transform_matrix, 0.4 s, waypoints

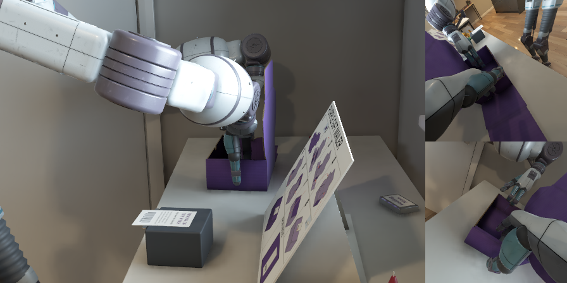R 600 186 46, 1 0 -100, 9 100 0, 68, tips 22 20 153, 29 126 155, 6 91 154. L 619 471 72, 3 17 -99, 11 98 17, 0, tips 83 -118 98, 33 -100 130, 7 -105 137. Base. Camera 671 -1273 543, -9 96 -27, 100 8 -4
right matrix: -0.996 0.094 0.006 0.600 0.094 0.996 0.002 0.186 -0.005 0.003 -1.000 0.046; gripper: 0.068; thumb: 0.022 0.020 0.153; index: 0.029 0.126 0.155; middle: 0.006 0.091 0.154
left matrix: -0.993 0.110 0.035 0.619 0.115 0.979 0.168 0.471 -0.016 0.171 -0.985 0.072; gripper: 0.000; thumb: 0.083 -0.118 0.098; index: 0.033 -0.100 0.130; middle: 0.007 -0.105 0.137
base: 0.000 0.000 0.000

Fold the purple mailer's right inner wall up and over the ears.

right matrix: -0.995 0.095 0.002 0.601 0.095 0.995 -0.002 0.182 -0.002 -0.002 -1.000 0.036; gripper: 0.065; thumb: 0.021 0.023 0.153; index: 0.030 0.127 0.155; middle: 0.006 0.090 0.154
left matrix: -0.994 0.102 0.027 0.620 0.106 0.974 0.202 0.472 -0.005 0.203 -0.979 0.062; index: 0.034 -0.101 0.130; middle: 0.006 -0.105 0.139
